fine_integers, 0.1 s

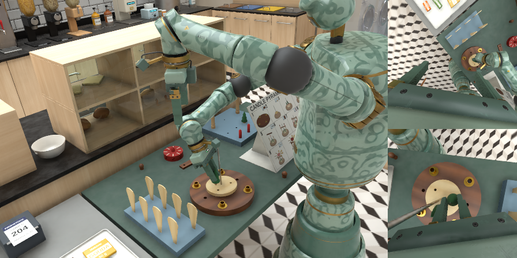R 443 61 109, -40 12 -91, 30 95 -1, 24. L 507 267 479, 0 0 -100, 0 -100 0, 110. Base. Camera 374 1057 853, 12 -87 -48, -99 -9 -7
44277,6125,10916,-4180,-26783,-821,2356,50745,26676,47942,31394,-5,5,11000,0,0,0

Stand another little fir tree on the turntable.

43428,6596,9868,-4193,-26804,-866,1405,50731,26639,47959,31394,-6,7,11000,12,14,-2
